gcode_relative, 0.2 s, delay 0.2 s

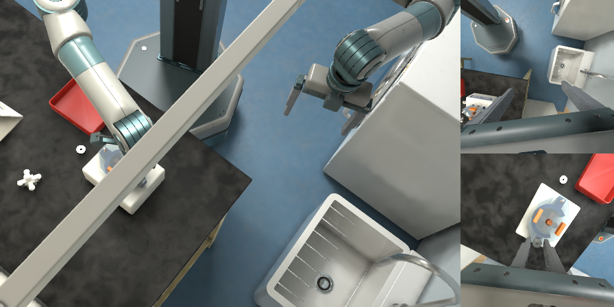R 707 132 132, 0 0 -100, -100 -5 0, 33. L 503 489 335, 1 0 -100, 0 100 0, 128. Camera 1070 331 1282, -40 0 -92, -30 94 13

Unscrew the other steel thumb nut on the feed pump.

T1 G91 G1 X0.0 Y0.0 Z0.0 A0.0 B0.0 C10.9 S13.8
